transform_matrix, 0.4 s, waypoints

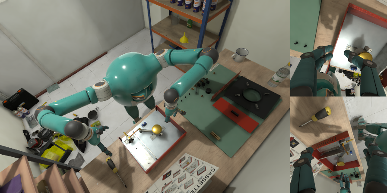R 364 -333 201, 7 25 -96, -98 20 -1, 126, tips 0 -75 145, 12 74 147, -12 74 147. L 416 47 131, 0 1 -100, 43 -90 0, 27, tips 0 22 145, 12 -22 146, -12 -22 146. Base. Camera 727 -192 972, -52 18 -83, 51 85 -13
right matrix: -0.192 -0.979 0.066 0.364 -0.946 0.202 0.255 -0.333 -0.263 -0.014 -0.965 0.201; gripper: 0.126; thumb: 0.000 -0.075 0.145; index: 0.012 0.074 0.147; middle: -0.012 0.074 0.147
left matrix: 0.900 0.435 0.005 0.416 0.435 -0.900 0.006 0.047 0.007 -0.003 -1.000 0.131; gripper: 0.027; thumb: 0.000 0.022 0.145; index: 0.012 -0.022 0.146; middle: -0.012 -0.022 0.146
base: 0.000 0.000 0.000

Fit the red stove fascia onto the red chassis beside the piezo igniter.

right matrix: -0.192 -0.979 0.066 0.364 -0.946 0.202 0.254 -0.333 -0.262 -0.014 -0.965 0.201; thumb: 0.000 -0.076 0.145; index: 0.012 0.074 0.146; middle: -0.012 0.074 0.146
left matrix: 0.766 0.642 0.000 0.413 0.642 -0.766 0.009 0.145 0.006 -0.007 -1.000 0.134; gripper: 0.008; thumb: 0.000 0.017 0.145; index: 0.012 -0.018 0.146; middle: -0.012 -0.019 0.146
